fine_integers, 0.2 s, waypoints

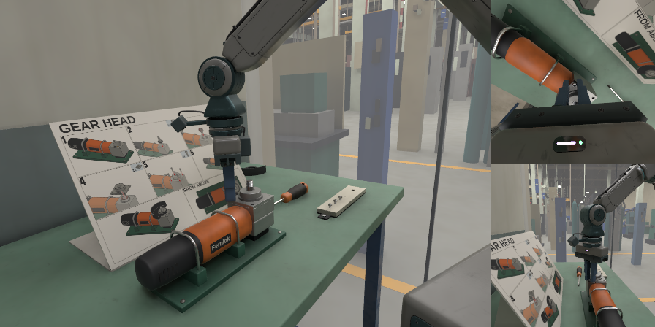R 498 284 105, 1 0 -100, 91 -42 1, 14. Base. Camera -15 522 313, 85 -46 -25, -49 -87 -6
49813,28423,10499,26451,16836,158,1410,0,0,0

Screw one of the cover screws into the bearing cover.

50610,27289,10584,26474,16928,6,1177,-33,0,20
